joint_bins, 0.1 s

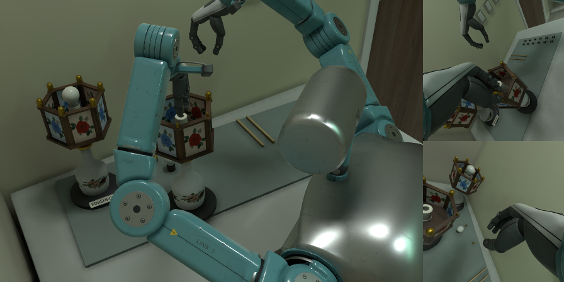R joints 148 36 -78 76 91 -102 36, 579 -220 411, -1 0 -100, 100 8 -1, 24, tips 16 27 124, 24 66 125, 6 67 125. L joints 130 12 -50 76 95 -101 12, 513 9 388, 0 0 -100, -49 87 0, 5, tips 15 -35 124, 25 -53 126, 6 -56 125. Torso joints 115. Base. Camera 2 682 927, 43 -67 -60, -86 -51 -5

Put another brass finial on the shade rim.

128 128 128 127 128 128 127 64 128 128 128 128 128 128 128 128 128 133 123 121 127 131 134 133 0 129 127 128 128 128 128 128 128 128 128 128 128 128
